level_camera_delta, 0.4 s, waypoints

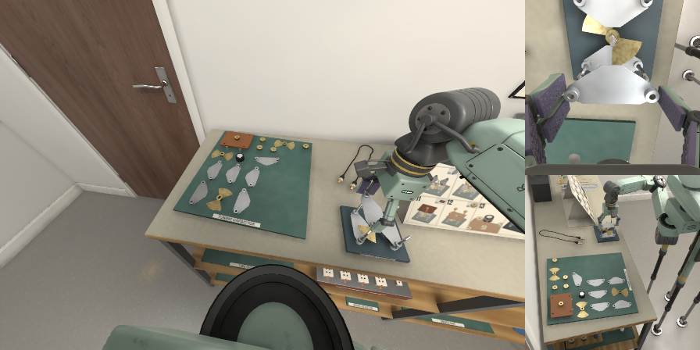R 266 373 230, 0 100 0, -17 0 -99, 96. Base. Camera 495, 0 74 67, 100 0 0

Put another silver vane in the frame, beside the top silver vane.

R505514498500500500491 B500500500
